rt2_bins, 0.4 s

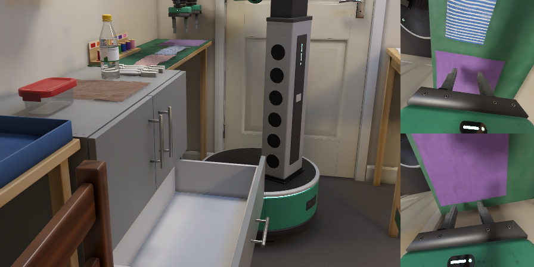R 619 -259 875, 0 -1 -100, 92 40 0, 50. L 538 -71 874, -1 0 -100, 92 40 -1, 50. Base. Camera -1031 1769 1127, 58 -75 -32, -79 -62 0

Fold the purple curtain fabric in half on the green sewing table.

0 129 131 118 128 128 128 139 129 130 118 128 128 128 140 128 128 128
